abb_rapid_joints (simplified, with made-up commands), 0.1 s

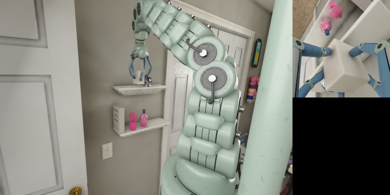R joints 114 3 -25 5 57 32 7, 349 -466 364, 14 -47 -87, 41 -78 48, 61, tips 0 -37 191, 32 -10 190, 24 33 191, -19 26 190, -30 -10 190. Torso joints 396. Camera 123 352 401, 21 -96 -20, -98 -22 3
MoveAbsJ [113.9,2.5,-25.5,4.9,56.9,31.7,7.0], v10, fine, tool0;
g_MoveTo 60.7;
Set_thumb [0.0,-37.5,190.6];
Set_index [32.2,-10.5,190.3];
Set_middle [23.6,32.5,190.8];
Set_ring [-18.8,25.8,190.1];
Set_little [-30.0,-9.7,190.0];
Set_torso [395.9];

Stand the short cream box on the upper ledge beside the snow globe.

MoveAbsJ [109.5,6.5,-24.8,1.9,46.0,32.5,14.8], v200, fine, tool0;
g_MoveTo 46.1;
Set_thumb [0.0,-23.6,187.5];
Set_index [14.2,-4.5,185.3];
Set_middle [14.6,12.5,185.8];
Set_ring [-9.8,18.8,188.1];
Set_little [-19.0,-8.7,187.0];
